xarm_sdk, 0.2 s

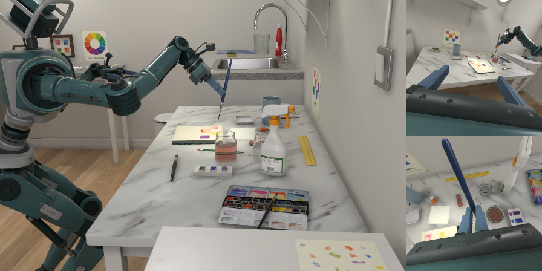R 596 -387 232, 61 -31 -73, -45 -89 1, 9. L 438 326 205, 55 -83 -7, -84 -55 1, 110. Base. Camera -7 -1590 507, 38 87 -31, 91 -41 -3
right.set_servo_cartesian([595.5, -387.3, 232.0, 179.5, -43.3, -26.5])
right.set_gripper_position(73)
left.set_servo_cartesian([437.8, 326.0, 205.4, 168.7, -85.9, -45.4])
left.set_gripper_position(850)
base.move(0.0, 0.0, 0.0)

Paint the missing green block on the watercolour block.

right.set_servo_cartesian([583.3, -434.4, 226.8, 179.2, -44.3, -26.3])
right.set_gripper_position(0)
left.set_servo_cartesian([437.9, 325.9, 205.5, 169.0, -85.9, -45.7])
base.move(0.1, 0.0, 0.0)
